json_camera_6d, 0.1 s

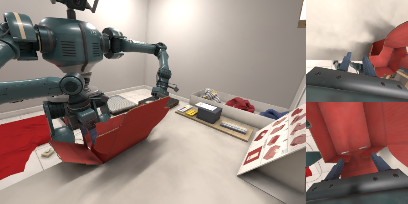R -236 130 534, 6 90 42, 73 25 -64, 83. L 22 47 789, -21 97 -8, -56 -19 -81, 35. Base. Camera 1223, 7 -93 -37
{"right": {"position": [-0.236, 0.130, 0.534], "rotation": [0.681, -0.348, 0.644, 0.729, 0.249, -0.637], "gripper": 0.083}, "left": {"position": [0.022, 0.047, 0.789], "rotation": [0.801, 0.124, -0.585, -0.560, -0.191, -0.806], "gripper": 0.035}, "base": [0.000, 0.000, 0.000]}

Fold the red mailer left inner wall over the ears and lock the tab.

{"right": {"position": [-0.238, 0.134, 0.537], "rotation": [0.682, -0.347, 0.644, 0.729, 0.253, -0.636], "gripper": 0.083}, "left": {"position": [0.014, 0.041, 0.775], "rotation": [0.802, 0.124, -0.585, -0.559, -0.191, -0.807], "gripper": 0.046}, "base": [0.000, 0.000, 0.000]}
